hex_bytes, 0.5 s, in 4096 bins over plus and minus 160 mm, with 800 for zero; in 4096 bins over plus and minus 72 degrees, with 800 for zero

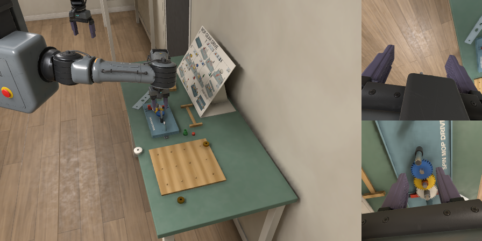R -107 968 1236, 0 100 0, -96 0 -28, 50. L -506 695 1511, 0 100 0, 95 0 -31, 94. Base. Camera 1067, 0 65 76, 100 0 0

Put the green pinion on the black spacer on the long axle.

B545B56658047F66AAAF2800800800800800800000800800800
